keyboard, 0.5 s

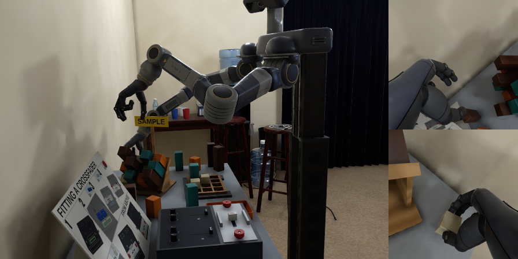R -305 471 1485, 7 98 -20, -94 0 -34, 32, tips 15 24 124, 23 71 125, 6 70 125, -9 40 60, -21 39 55. L -228 196 1155, 0 100 -1, 100 0 -7, 52, tips 15 -13 124, 24 -81 125, 6 -80 125, -10 -40 67, -21 -39 59. Base. Camera 1378, -1 21 98, 100 4 0

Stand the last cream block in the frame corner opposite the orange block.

R> d82 r70 w21 q11 x14 thumb -1 -3 2 index 0 1 1 middle 0 2 0 ring 0 1 -2 little -1 1 -2
